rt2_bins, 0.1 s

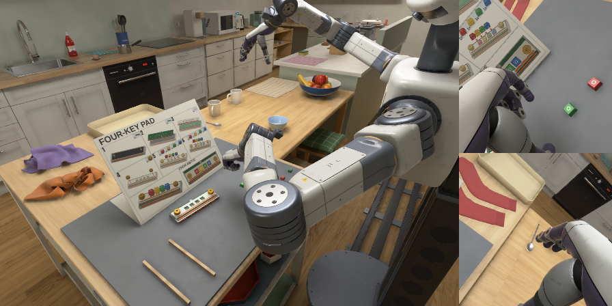R 615 -108 401, 0 0 -100, 100 0 0, 96, tips 15 -12 123, 21 106 124, 4 106 125, -13 107 122, -28 104 102. L 491 209 87, 0 0 -100, -94 35 0, 41, tips 15 -7 120, 15 -82 117, 6 -43 75, -10 -41 66, -21 -39 60. Base. Camera 99 828 633, 49 -70 -53, -83 -56 -3

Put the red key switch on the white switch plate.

0 128 128 128 128 128 128 0 128 128 128 128 128 128 128 128 128 128 128 128 128 128 128 116 113 125 128 128 136 182 128 127 128 128 132 128 128 128 128 128 128 128 128 128 128 128 128 128
